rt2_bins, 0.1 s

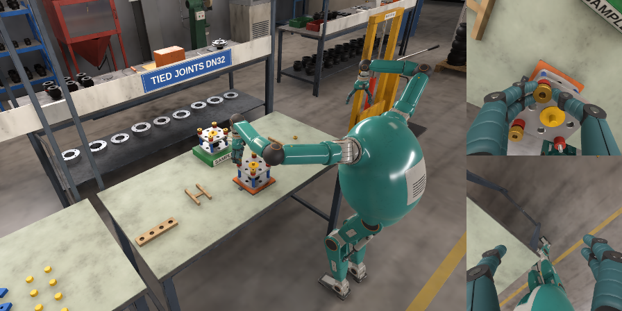R 366 -412 221, 0 0 -100, -66 -75 1, 121, tips 0 -70 145, 12 68 146, -12 68 147. L 489 481 144, 0 0 -100, 47 -88 0, 18, tips 0 18 144, 12 -17 145, -12 -18 145. Base. Camera -565 1326 1111, 65 -50 -57, -63 -77 -5

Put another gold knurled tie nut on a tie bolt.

0 128 128 128 128 128 128 12 128 128 128 128 128 128 128 128 128 128 128 128 129 127 84 248 128 128 128 128 128 128 128 128 128 128 128 128
